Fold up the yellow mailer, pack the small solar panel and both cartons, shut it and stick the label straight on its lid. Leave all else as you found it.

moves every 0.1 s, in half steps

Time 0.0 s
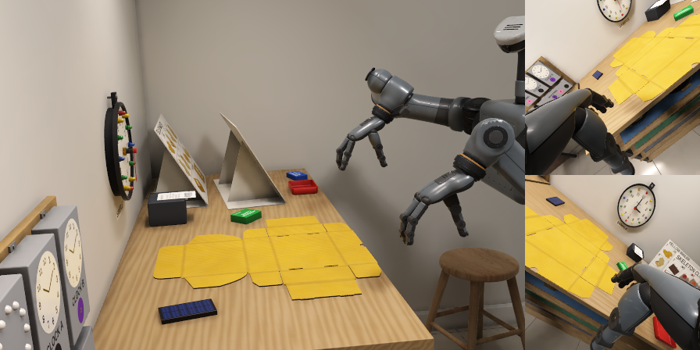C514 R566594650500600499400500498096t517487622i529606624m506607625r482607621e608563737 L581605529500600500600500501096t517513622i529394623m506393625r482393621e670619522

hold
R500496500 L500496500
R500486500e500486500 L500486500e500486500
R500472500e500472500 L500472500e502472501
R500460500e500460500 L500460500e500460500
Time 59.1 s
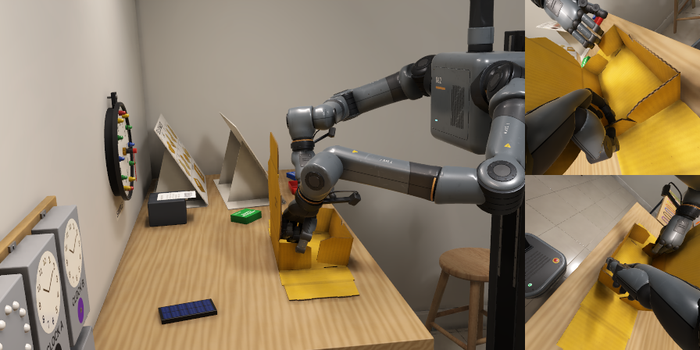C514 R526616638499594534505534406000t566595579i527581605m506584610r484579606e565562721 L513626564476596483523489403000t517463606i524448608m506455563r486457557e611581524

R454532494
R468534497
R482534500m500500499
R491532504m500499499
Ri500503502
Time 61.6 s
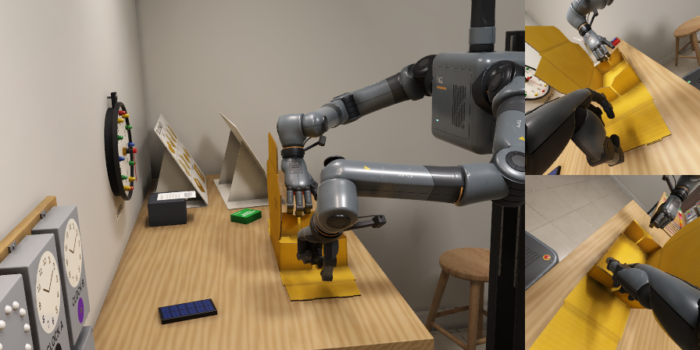C514 R519619635495595529505530405000t566595579i527581605m506585611r484579605e564564718 L523626529494599513526514404017t517477607i526431609m506456574r487460567e613576520

L498512483
hold
hold
L493504501498500499500
hold
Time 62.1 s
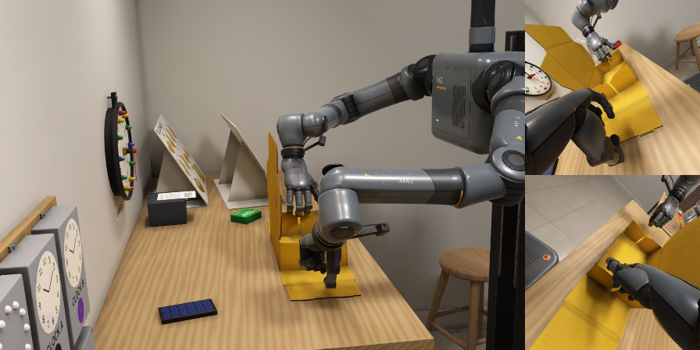C514 R519619635495595529505530405000t566595579i527581605m506585611r484579605e564564718 L524627527495599514527515405017t517477607i526431609m506456574r487460567e612576520

L493516501
Rr499507504 L492536502
L493546505
Ri500502501 L493546505
L493538510
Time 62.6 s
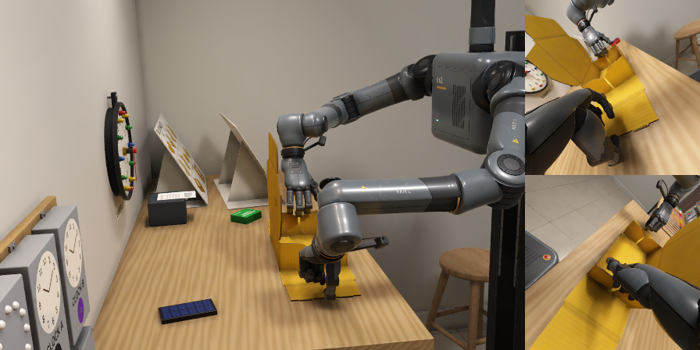C514 R519619635495595529505530405000t566595579i527581605m506585611r484579606e564564718 L523635528495599514527515405017t517477607i526431609m506456574r487460567e610578522

L491520518
L492506519
L494504511
L494500508504500500500
R495532513i500502501 L494492508511500501500t501498500
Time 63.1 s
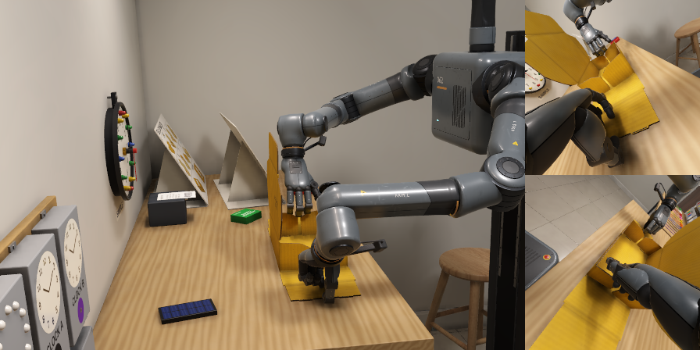C514 R519619635495595530506530405000t566595579i527581605m506585611r484579606e564564718 L523636531495599515527516405019t517479608i526431609m506456574r487460567e611579523

L494484508520500504500t501497499
L494478508529500509500
L493476510534502509500t501496498
L494478506536502508500t501495498
L494478508536500508500t501495498
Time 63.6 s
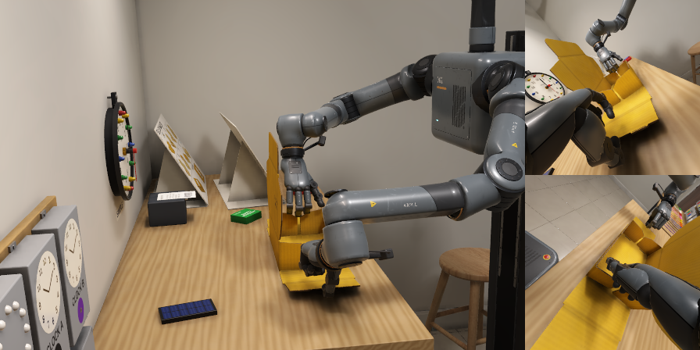C514 R519619635495595530505530405000t566595579i527580604m506585611r484579606e564564718 L523629531488591539524541412019t517479608i526431609m506456574r487460567e609579524

Ri500503501 L494480511534500509500t501495498
L494480515528500508500t501495498
L492480519522500505500
L492480523515500501500t501496500
L491482529
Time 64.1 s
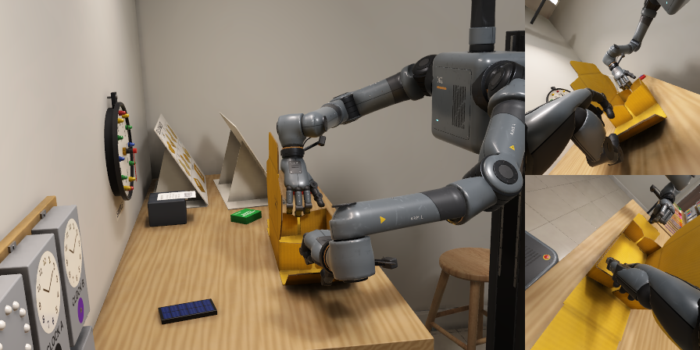C514 R519619635495595530505530405000t566595579i527581604m506585611r484579606e564564718 L523622535483579559521561424016t517476606i526431609m506456574r487460567e607580526

L494486533500500500500
Ri500502502 L494490537498500499500t501499502e524508493
L492498541493500496500t501500503
Ri500501502r500506503 L490506540483500493500t501502503
L492512532476496490500t499499503i499506500
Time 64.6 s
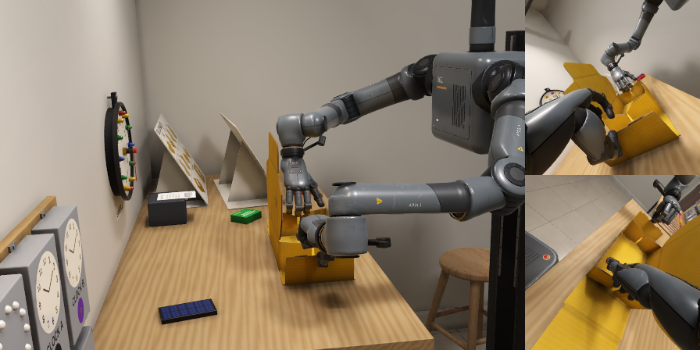C514 R519619636495595530505530405000t566595579i527581605m506585611r484580606e564564718 L522618544484583553522555420011t519471605i526431609m506456574r487460567e613582524

L493516517473490488500t499495503i499511500
Rr500505502 L495518504473488486500t499502502i500503498
R498532508 L495516497473486486500t500495500i500508495m500500498r500500498
Ri500503502 L495516497473486486500t501488496i499514491m500500497r500500497
L496516500473486486500t502483493i499518489m500500497r500500497
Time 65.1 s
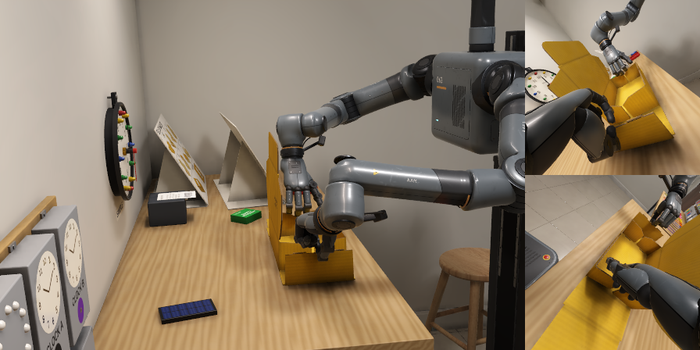C514 R519619635495595530505530405000t566595579i527580605m506585611r484579606e564564718 L522620544491595528537530412000t519460603i525445604m506456573r487460565e618579520

L494512499473484486500t502486494i499514493m500500497r500500497
L494512499473484486500t501489496i499510496m500500497r500500497
L494514499479488489500t500492498i499508498m500500497r500500497
Ri500503502 Lt498505504i500497504m500500505r500500505
Lt498502504i500500504
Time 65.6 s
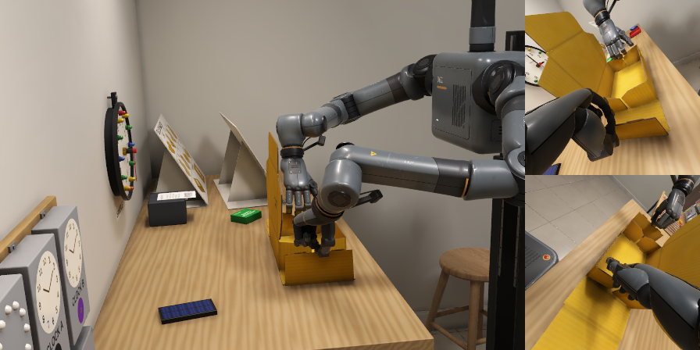C514 R519619636495595530505530405000t566595579i527580605m506585611r484579606e564564718 L522620543498600509548509413000t519459604i525448605m506456570r487460562e619576517

Rr500504503 L494516499499500497500m500500505
Ri500504502 Li500500503
Li500501502
Lt499500502
hold
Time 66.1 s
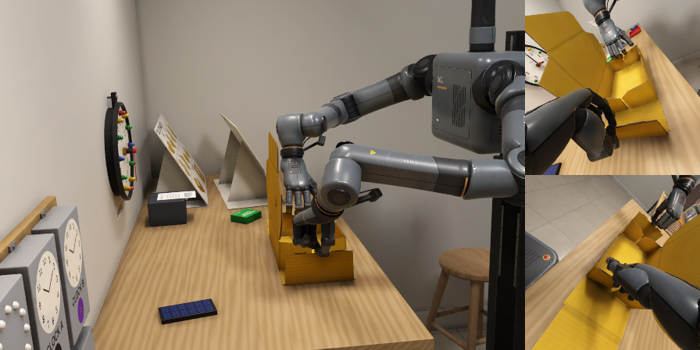C514 R519619635495595530505530405000t566595579i527581605m506585611r484579606e564564718 L522620543498600509548508413000t518460606i524449608m506456575r487460567e619576517

Lt499499502i500501501
hold
L496520500501500498500t499505502i500493501
Ri500502502r500505502 L495518502510504503500t499512502i501486501
L495516502517508507500t499519503i502478501
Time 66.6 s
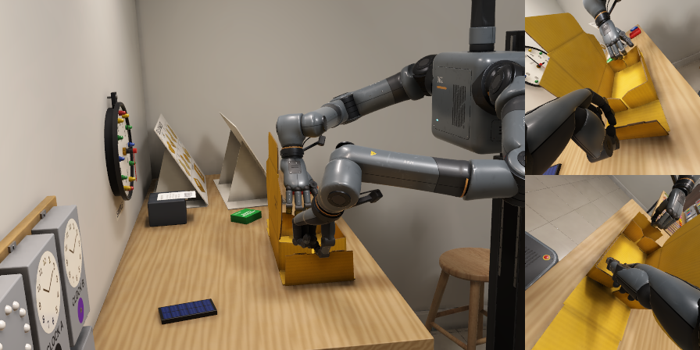C514 R519619635496595530505530405000t566595579i527581605m506585611r484579606e564564718 L522620543497599511547511413000t518463605i525442608m506456575r487460567e619576517

L496512503520510509500t499520502i501486500
L498510504522510509500t500519503i500495500
L499510506522510509500t502513502
L499510506523510508500t503507502
Ri500502501 L498512508523510508500t504503501
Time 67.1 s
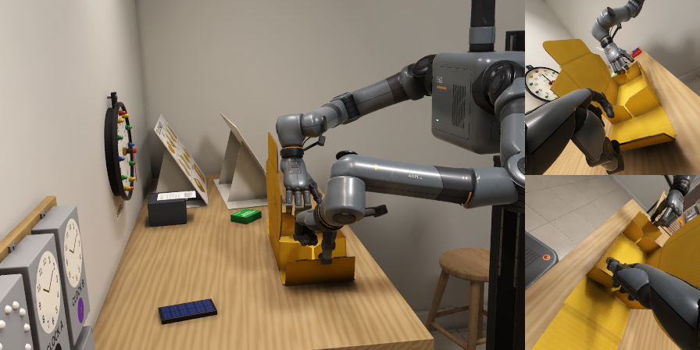C514 R519619635495595530505530405000t566595579i527581605m506585611r484579605e564564718 L522618544489595530537532413026t515485608i526430609m506456575r487460567e619579520

L498514508523510508500t504500501
L498516508525510509500t504498500
L497516510525510509500t504497500
L496516507523508508500t504497501
L496518503523506508500t503499501
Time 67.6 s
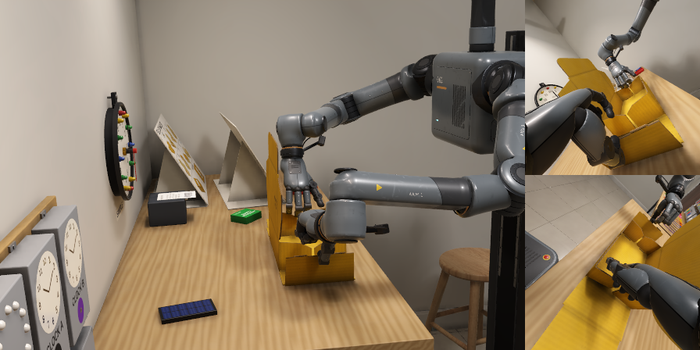C514 R519619635495595530505530405000t566595579i527581605m506585611r484579605e564564718 L522617546485586549526551418019t518478606i526430609m506456575r487460567e615582523

L498520492520504506500t502501502
Rr500506503 L497522485516502504500
L497514489t500502502
Lt499500501
Lt498499501
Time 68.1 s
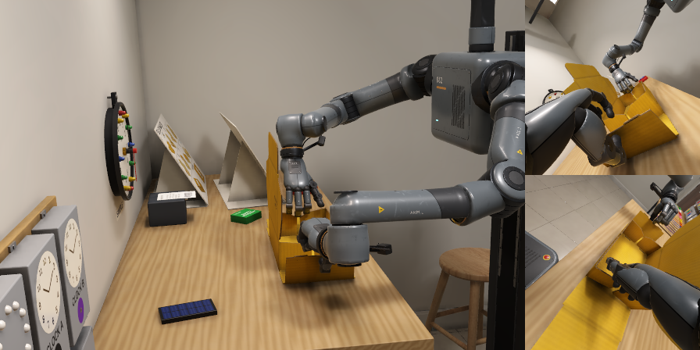C514 R519619635495595530505530405000t566595579i527581604m506585611r484579605e564564718 L522619544483579559522561424020t520479608i526430609m506456575r487460567e613583525

Ri500502502 Lt498499500
hold
Lt499498499
L491506500
Ri500503502
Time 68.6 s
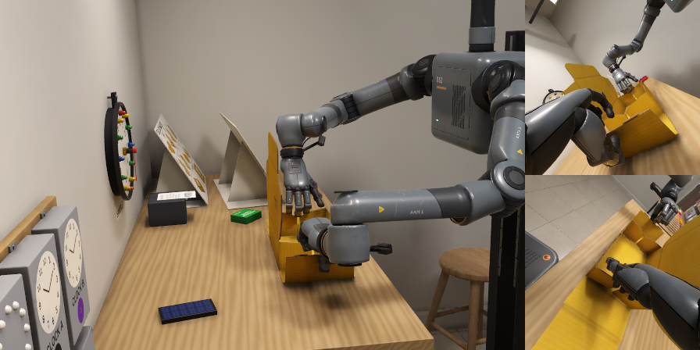C514 R519619635495595530505530405000t566595579i527580605m506585611r484579605e564564718 L522619544483579559522561424019t517478608i526430609m506456575r487460567e613583525

L492506502t500498499
hold
hold
L494506508488500496500
L492508516474500493500t500500501i500503500
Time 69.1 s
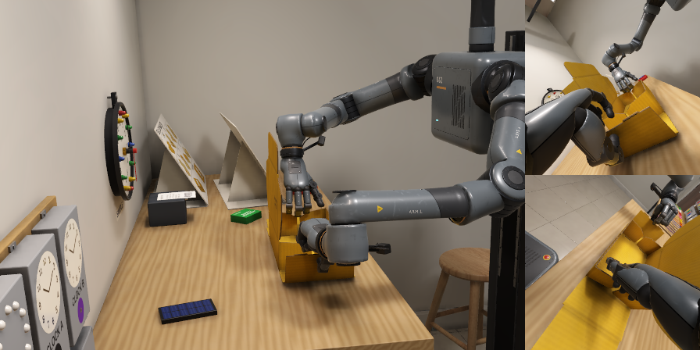C514 R519619635495595530505530405000t566595579i527580605m506585611r484579605e564564718 L522620544483581556522558422017t517477607i526430609m506456575r487460567e613583525

Rr500506504 L492508514469498490500t500501501i499508500e517486480
L494508511471494487500t500500501i499507500
Ri500503502 L495508504472488485500t501494499i500503498m500500499r500500499
L493506501474484486500t502485495i500507494m500500497r500500497
L495506497475484487500t503478491i499514491
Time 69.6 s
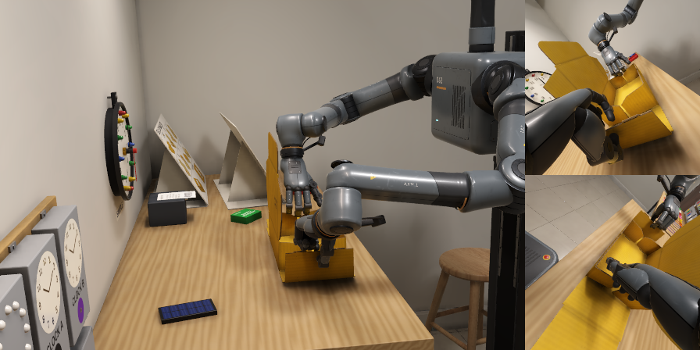C514 R519619635495595530505530405000t566595579i527581605m506585611r484579606e564564718 L522621545490595530534532412009t518473607i525439606m506456574r487460566e617580520

L495506497475484487500t502480491i499513492m500500497r500500497
L495506497474482486500t502484494i499512496m500500497r500500497
Rr500506503 L493506496475484487500t502485494i499511496m500500497r500500497
Ri500503501 L494506499486490492500t503484492i499513494m500500497r500500497
Lt503483491i499513493m500500497r500500497
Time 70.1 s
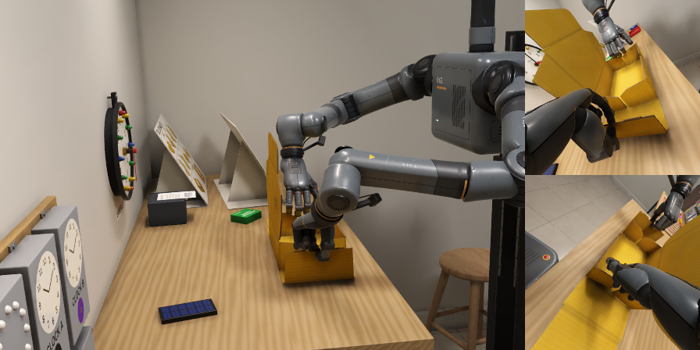C514 R519619635495595530505530405000t566595579i527581605m506585611r484579606e564564718 L522622544498600509549508413000t517462606i525446605m506456569r487460561e619576517

Lt503486493i499511495m500500497
Li499511494m500500497r500499498
Rr500505502 Lt505481488i499515490m500500497r500499498
Lt505480487i499516489m500499498
Ri500501501 Lt505478486i498518487r500499499
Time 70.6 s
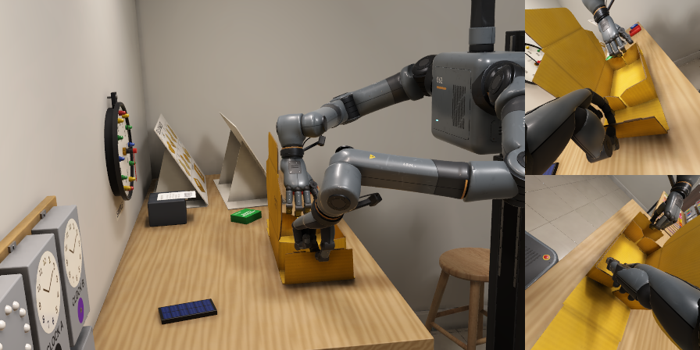C514 R519619635495595530505530405000t566595579i527582605m506585611r484579606e564564718 L522622544498600509549508413000t517462607i525447606m506455564r487459557e619576517

hold
Lr500499499
L493504501i499518486
Rr500506503
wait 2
Ri500501502 Lt509478486
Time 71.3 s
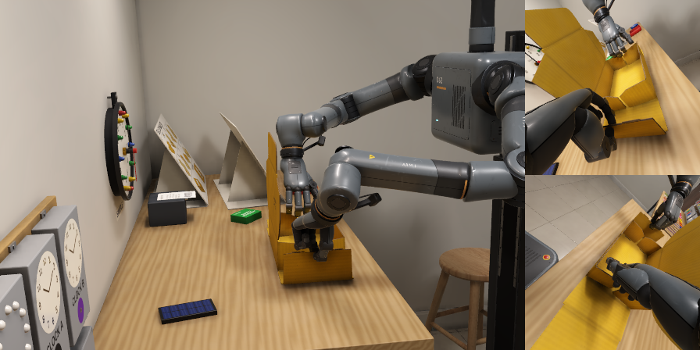C514 R519619635495595530505530405000t566595579i527581604m506585611r484579605e564564718 L522622544498600509549509413000t514461607i524448607m506455564r486457556e619576517

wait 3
Ri500503502
Lt510478484
hold
Ri500504502
hold
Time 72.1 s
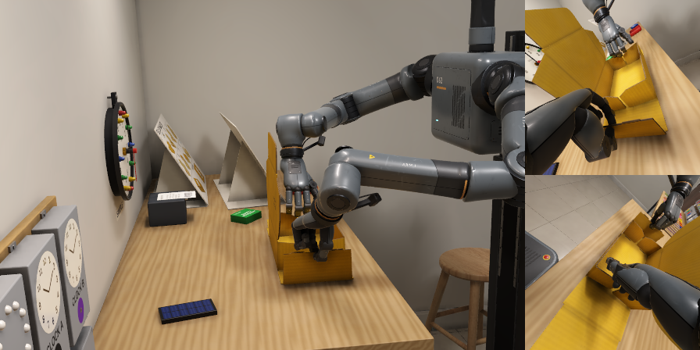C514 R518619635495595530505530405000t566595579i527580605m506585611r484579605e564564718 L522622544498600509549509413000t514461607i524448607m506455564r486457556e619576517

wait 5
Lt511478484i499518485
hold
hold
hold
hold
Rr500506504
hold
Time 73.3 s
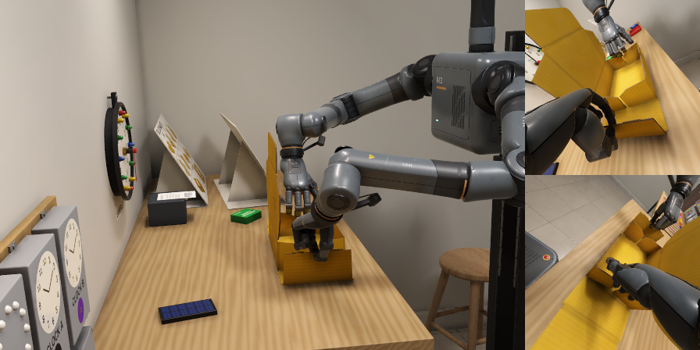C514 R518619635495595530505530405000t566595579i527581605m506585611r484579606e564564718 L522622544498600509549508413000t515461608i524448607m506455564r486457556e619576517

hold
L492480511490500497500
L489454526481500497500
L488450535477500497500
Rr500506503 L488460539474500498500
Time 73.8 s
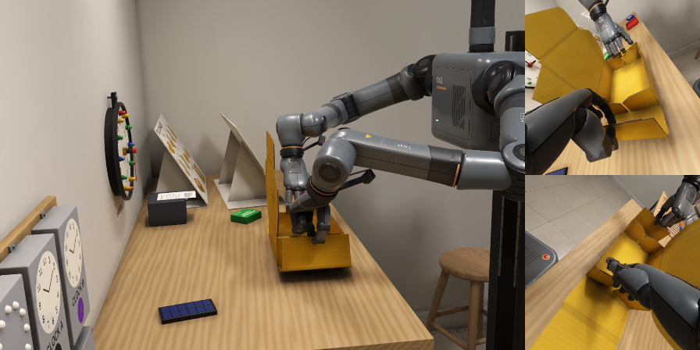C514 R518619635495595530505530405000t566595579i527581605m506585611r484578606e564564718 L521614548500600495548495413000t515462608i524448607m506455564r486457556e617572516

L488468544470500497500
Ri500502501 L489474546468500497500
L490482549470500497500
L491488552470500497500
Ri500501501 L491492552467500498500
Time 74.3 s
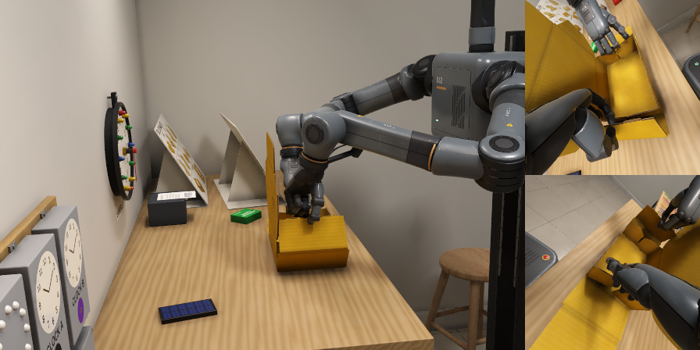C514 R518619635495595530505530405000t566595579i527582605m506585611r484579606e564564718 L520607560502594465547469418000t516461608i524448608m506455564r486457556e608568518

L490494553467500498500t510477483i499519484
L490500553468500497500
Ri500501501r500506502 L489502551471498498500t508482488i499515488
L491502529t503493497i500506497
L493502505500500500500t500501500i500499500
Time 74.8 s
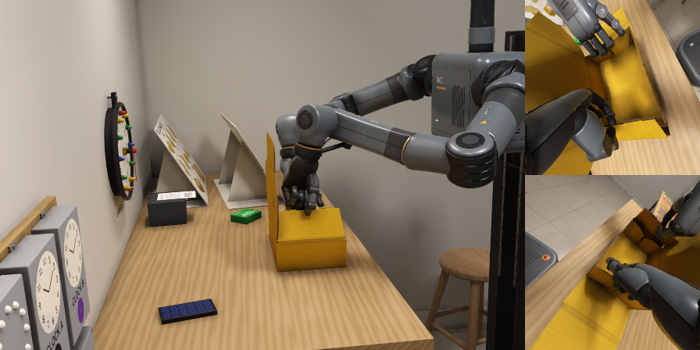C514 R518619635495595529505530405000t566595579i527581604m506585611r484580605e564564718 L520606570503584445547451427000t516462608i524448608m506455564r486457556e596568525

L493502492506500501500
Ri500501502 L494502486509500500500
L495502475519500499500i500499500
L497504462530500500500t500504500i500496500
L498504453535500503500t501511501i501490501m500501504r500501504
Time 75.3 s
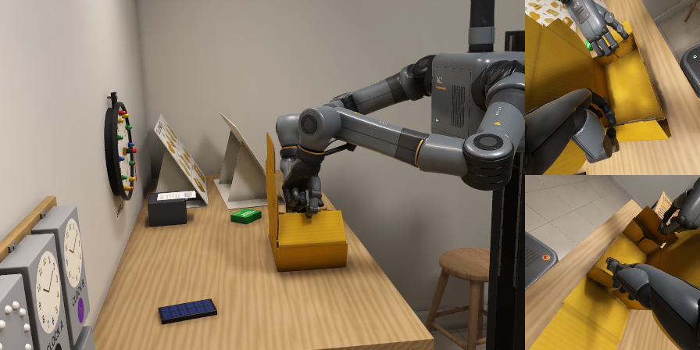C514 R518619635495595529505530405000t566595579i527580605m506585611r484580605e564564718 L520606564502592461548465419000t516465609i525444608m506455564r486458556e603568521

Rr500504503 L498504452538500502500t501505499i500497501m500501505r500501505
Ri500503502 L498500456538500502500t502507499i501495501m500500506r500501505
L497496460535498503500t501508499i501491500m500500506r500501505
L497492462533494502500t501511499i502485500m500500505r500501505
Ri500503502 L497492462536494501500t500503500i500497500m500501504
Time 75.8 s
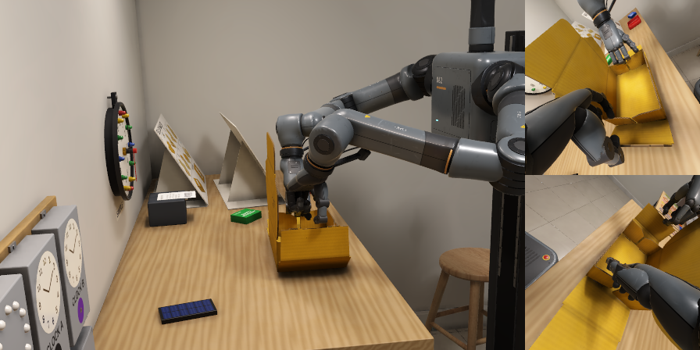C514 R518619635495595529505530405000t566595579i527580605m506585611r484579605e564564718 L521605553500600495551496414020t517479607i526429609m506456573r487460565e614569515

Ri500503502 L499494459536494501500t500501500i500497500r500500502
L499498454536494501500t500505500i501493500m500500501r500500501
Ri500504502 L500506445536496501500t500512506i501486507
L502512437536498501500t499515513i501484515
L504516437534498500500t499516514i501483514
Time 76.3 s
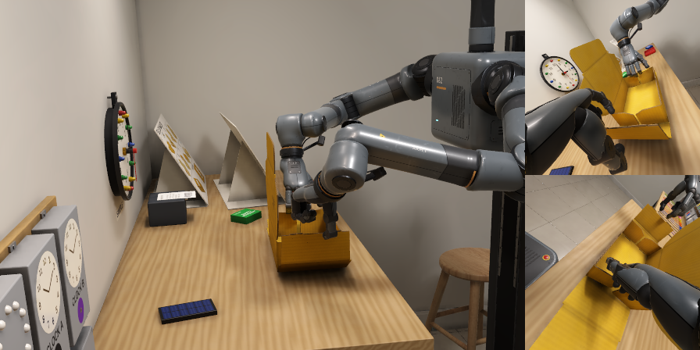C514 R518619635495595529505530405000t566595579i527581605m506585611r484579605e564564718 L522604540497596529554526420041t517492618i527412621m506456575r487460566e620573515

L503522438535496498500t500509507i500495504
L502534437535496498500t501497497i500506495
Ri500502502 L501546439535496498500i500507494
L500554444534496500500
L501556451532496499500t500499498i500500499
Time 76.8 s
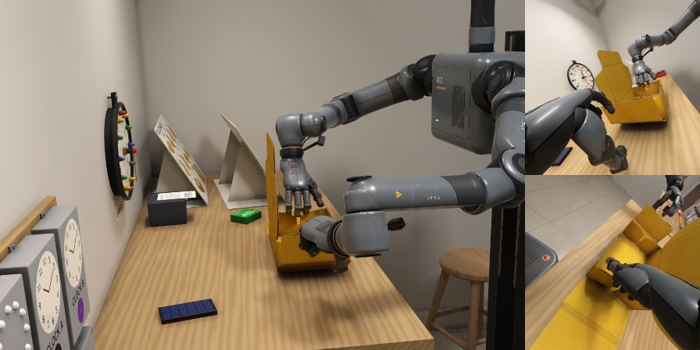C514 R518619635495595529505530405000t566595579i527582605m506585611r484579605e564564718 L524614524495580559556551435040t517492617i527415618m506456575r487460566e614577520

Ri500501501 L500538470520498497500
L498516490505500498500
Rr500504504
L496504500
hold
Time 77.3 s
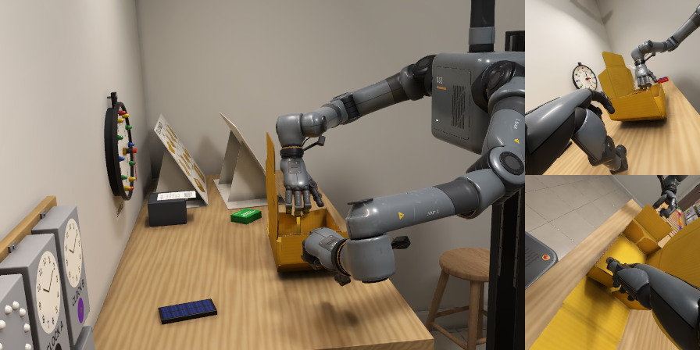C514 R518619635495595530505530405000t566595579i527581605m506585611r484577606e564564718 L525617522495577564556555438040t518492617i527415618m506456575r487460566e608575522

Rr500506503
hold
Lt499502501i500497502m500500504
Rr500507503 Lt499508505i501490506m500495523
Lt499515506i501486506m500471543
Lt500517503i501485502m500448541
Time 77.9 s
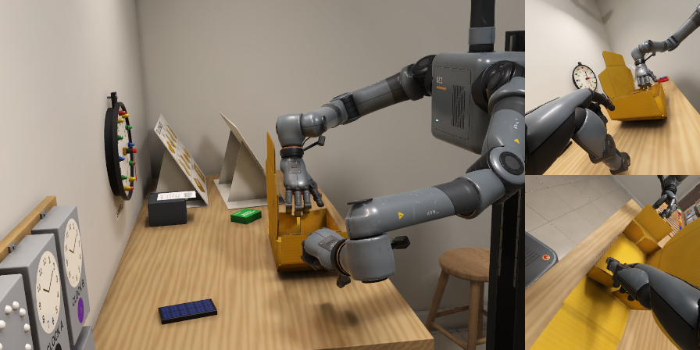C514 R518619635495595530505530405000t566595579i527581605m506585611r484578606e564564718 L525617522495577564557555438067t516504623i528401625m506441611r487460566e608575522

Rr500507502 Li501492500m500446523
Ri500501502 Li501495499m500468505
Lt500503499m500484500
Lt500502500
hold
Ri500503502
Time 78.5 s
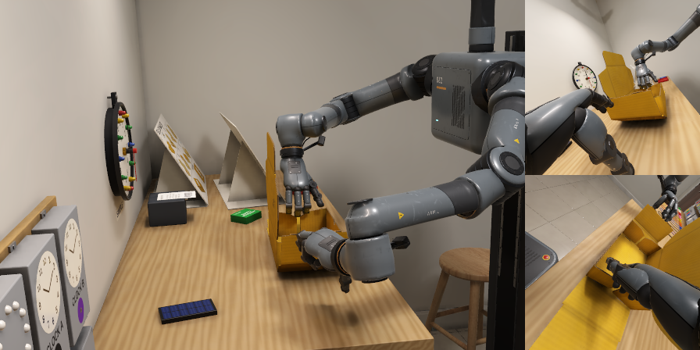C514 R518619635495595530505530405000t566595579i527580605m506585611r484580605e564564718 L525617522495577564557555438096t516513622i529394623m506393625r487460566e608575522

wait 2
Rr500504503
hold
L493506505t500497501i500502501m500503500
Ri500503501r500504503 L489516528490500497500t500492502i499508501m500509500
L487522554483502498500t500487502i499511501m500512500e539522496
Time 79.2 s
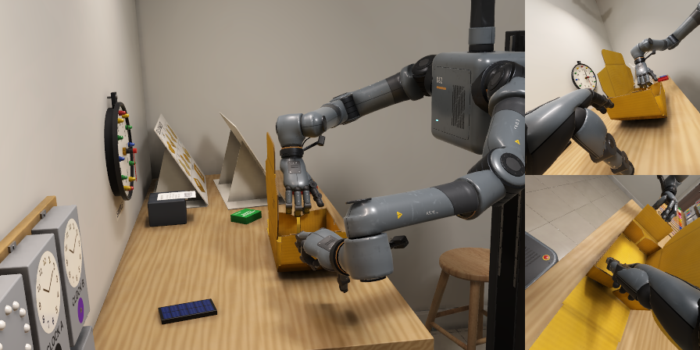C514 R518619635495595530505530405000t566595579i527580605m506585611r484579606e564564718 L524618524496579561557552437096t517510623i529398625m506397624r487460566e610577522

Ri500503501 L488512569492504502500t500485501i499512500m500512500e534522500
L490500570504506505500t500489500i499511500m500512500e519522508
L490492565516510508500t500497500i500501500m500501500e501520514
Ri500502502 L490486561520516513500t500492500i500505500m500506500r500500499
L490484562521516516500t501478499i499512500m500512499r500500497
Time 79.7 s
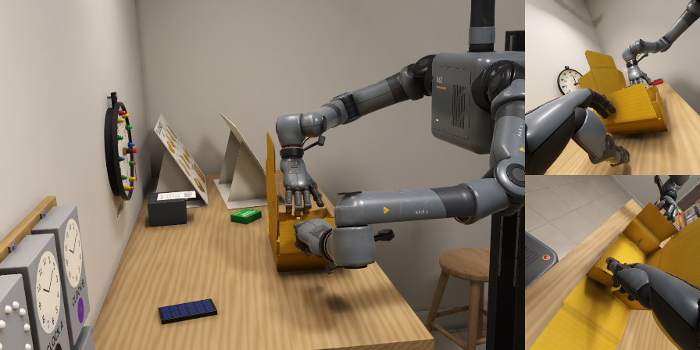C514 R518619635495595530505530405000t566595579i527581604m506585611r484578606e564564718 L523617543496575566548559435067t517494624i527411625m506410625r487460566e613582524

L490486565520514513500t502464494i498520499m500520497
L491490568513510509500t503464490i498521497m500520495r500500497
L492496570506506506500t499514501i501494500m500496501r500500503
L492504566500506504500i501485501
L491506556492508507500i502482501
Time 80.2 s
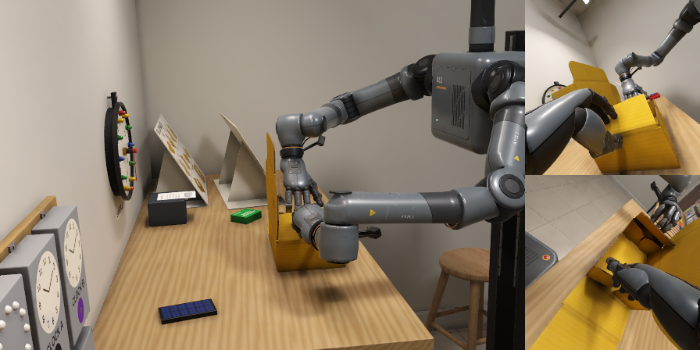C514 R518619635495595530505530405000t566595579i527581605m506585611r484578606e564564718 L522614561496568573536569437040t517479623i526421625m506423624r487460566e613588530

L491506538480510508500i501494500m500494501
Ri500501502 L493508521471510507500t500501500i500503500m500498501
Rr500506503 L493508512468512508500e493482483
L494510511468514505500
L494512508468514505500m500501501
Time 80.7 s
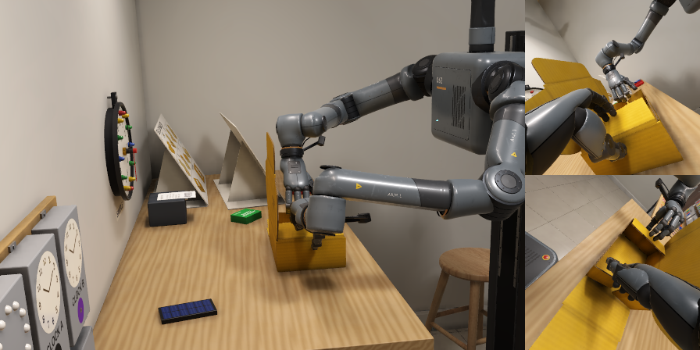C514 R518619635495595530505530405000t566595579i527580605m506585611r484579606e564564718 L521615567497584554523553419052t517487624i527419625m506418625r487460567e611585528

L494514508468514505500t500498500i500503500m500503500
L494518508469514504500t500496500i500502500m500502500
L494520506467512503500t501489499i500505500m500505499r500500498
L495522504466510500500t501485497i499507499m500507498r500500497
L495524504464510499500t501493499i500503500m500504499r500500497
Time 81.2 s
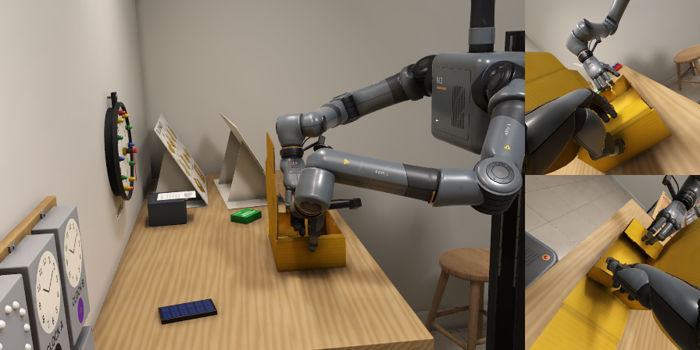C514 R518619635495595530505530405000t566595579i527580605m506585611r484579606e564564718 L521620568498597526510526404039t517478623i526424624m506421624r487460565e608581526

Ri500503501 L495526504464508499500t500497500i500503500m500504500r500500498
L493530505465506497500i500503500m500503501
L494530503465502497500t500498500m500503500
L495528502465500497500t500497500i500503500m500503500
L496530500465500497500t500496500i500503500
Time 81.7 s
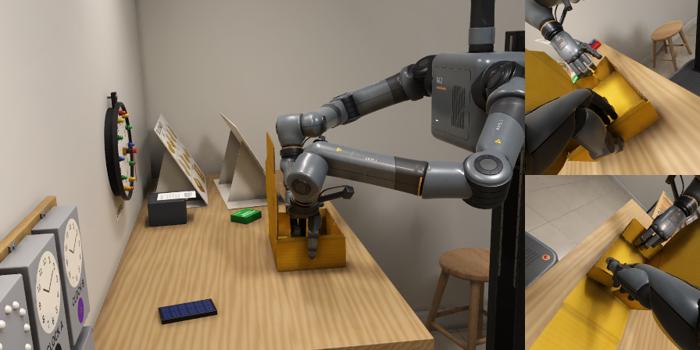C514 R518619635495595530505530405000t566595579i527582605m506585611r484579606e564564718 L521626568500600493506493400033t517476623i526427624m506426624r487460563e604578526

L495530502467500498500t500496500m500502500
L494524499479500498500t500496500i500503500m500503500
Ri500501501 L495512497t500495499i500504500m500504500
Lt500493498i500505499r500499499
Lt500492498i500505499m500504499r500500497
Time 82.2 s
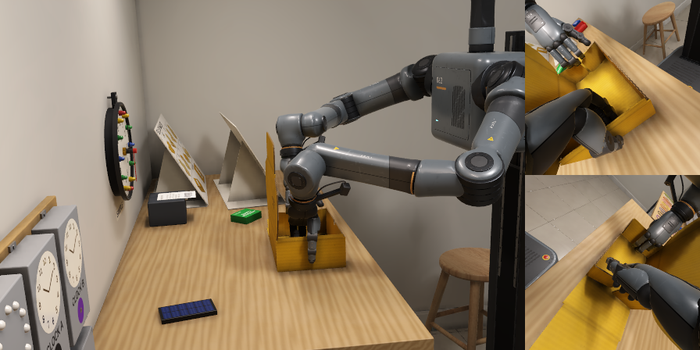C514 R518619635495595530505530405000t566595579i527581605m506585611r484579606e564564718 L521630568501597477505477403027t517473623i526430625m506429624r487459563e601578528

Ri500501502 Lt500494499r500500497
Lt500497500i500503500m500502500r500500497
Li500502500r500499498
Lt500498500m500501500r500499500
Lt500496499i500503499m500502499r500500501
